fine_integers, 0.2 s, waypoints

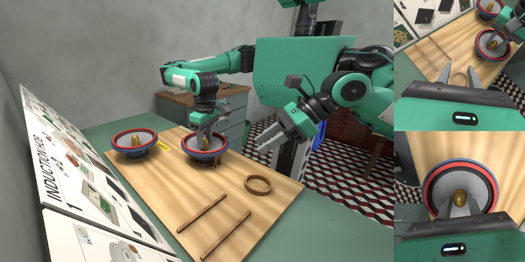R 549 -65 83, -1 -1 -100, 98 19 -1, 39. L 559 155 170, 45 -55 -70, -77 -64 0, 41. Base. Camera 956 361 411, -59 -68 -43, -75 66 -1
54914,-6526,8259,-19953,-24241,179,3876,55883,15521,17005,23770,-11164,9926,4054,0,0,0

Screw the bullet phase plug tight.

54922,-6479,8262,-7572,-30397,165,3875,55887,15502,17043,23790,-11264,9855,4054,-48,-66,4
